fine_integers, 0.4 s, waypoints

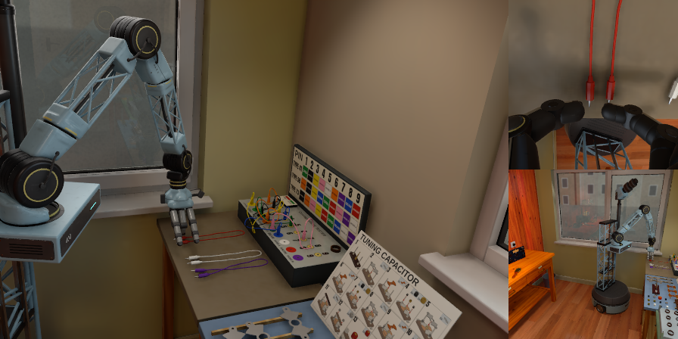R 412 374 797, 4 -11 -99, 40 -91 12, 20, tips 0 -23 158, 30 125 157, 0 20 160, -30 125 157. Base. Camera 608 -1118 1631, 4 93 -35, 100 -2 8
41153,37415,79739,29608,6272,320,2012,0,-2296,15783,3035,12470,15677,0,2046,16028,-3034,12467,15704,0,0,0

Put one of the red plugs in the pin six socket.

43283,38534,77316,28999,6134,516,1562,0,-2095,15782,3034,12370,15776,0,1747,15928,-3034,12390,15675,0,0,-3
